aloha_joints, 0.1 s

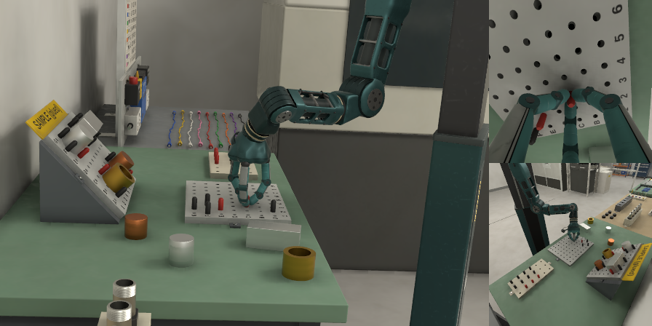R joints -60 7 89 -39 -89 -101, 315 272 35, 0 0 -100, -94 35 0, 5, tips 0 -10 151, 10 6 151, -10 6 151. Torso joints 811. Base. Camera -238 1686 499, 36 -90 -24, -92 -38 6
[-1.054, 0.121, 1.560, -0.689, -1.552, -1.761, 0.04, 0.000, -0.010, 0.151, 0.010, 0.006, 0.151, -0.010, 0.006, 0.151, 0.811, 0.000, 0.000, 0.000]

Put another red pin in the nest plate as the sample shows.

[-1.054, 0.121, 1.561, -0.688, -1.552, -1.761, 0.07, 0.000, 0.007, 0.141, -0.013, -0.008, 0.134, 0.012, -0.007, 0.135, 0.811, 0.000, 0.000, 0.000]
